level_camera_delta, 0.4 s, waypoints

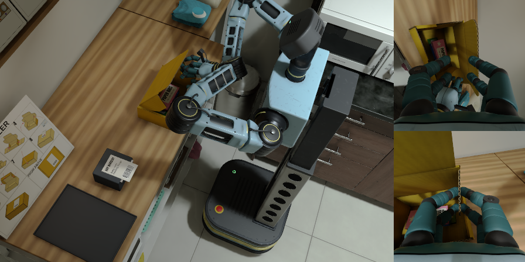R 51 1372 1154, -81 42 42, 49 8 87, 0, tips 18 -6 130, 19 7 130, -19 7 131, -19 -6 131. L 71 1265 1001, -71 66 26, -54 -74 40, 30, tips 18 23 131, 19 -23 131, -19 -23 131, -19 23 131. Base. Camera 1520, 7 85 52, 100 -8 0

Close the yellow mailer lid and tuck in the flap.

R500500500500500500500t500517491i500473482m500468478r500531479 L461491529514491493501t500501500i500499500m500500500r500500500 B500500500
